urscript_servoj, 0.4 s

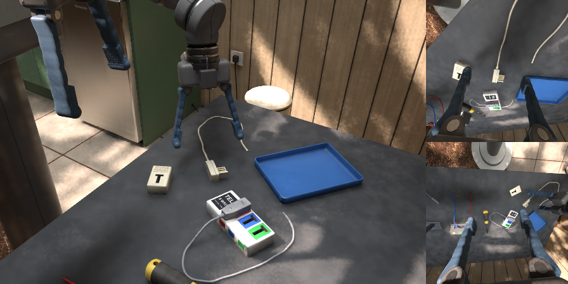R joints 104 41 -82 122 -111 112 -138, 411 -111 302, 5 12 -99, -7 99 11, 106. L joints 51 44 -62 121 98 -108 50, 461 141 72, 15 -19 -97, 78 62 0, 122. Camera 753 -475 535, -34 75 -57, 91 42 1
servoj([1.8065, 0.7225, -1.4319, 2.1217, -1.9323, 1.9565, -2.4131]) # right
rq_move(38) # right
servoj([0.8986, 0.7751, -1.0738, 2.1088, 1.7036, -1.8915, 0.8722]) # left
rq_move(5) # left

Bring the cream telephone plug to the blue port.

servoj([1.5820, 0.8722, -1.3350, 2.2399, -2.0259, 1.6522, -2.2012]) # right
rq_move(167) # right
servoj([0.8113, 0.7312, -1.0855, 2.0336, 1.5642, -1.8083, 0.7885]) # left
rq_move(166) # left
